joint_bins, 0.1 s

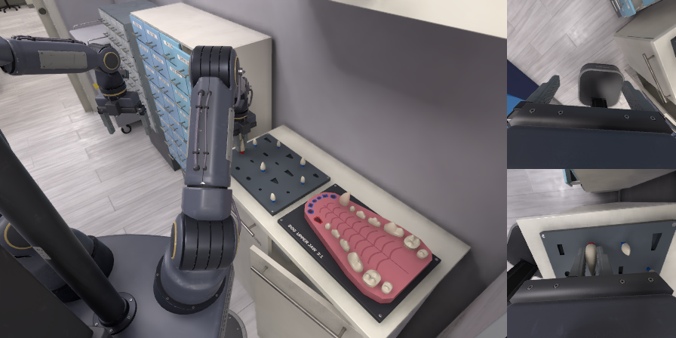R joints -18 50 -25 76 -2 57 -40, 570 -192 819, 0 -1 -100, 67 -74 0, 18. L joints -22 24 -5 93 -18 70 25, 456 134 955, 0 0 -100, 0 -100 0, 110. Torso joints 427. Base. Camera -257 -352 1454, 74 11 -66, 11 -99 -4

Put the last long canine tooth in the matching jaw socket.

127 122 127 132 127 130 127 1 128 128 128 128 128 128 128 255 128 128 128 128
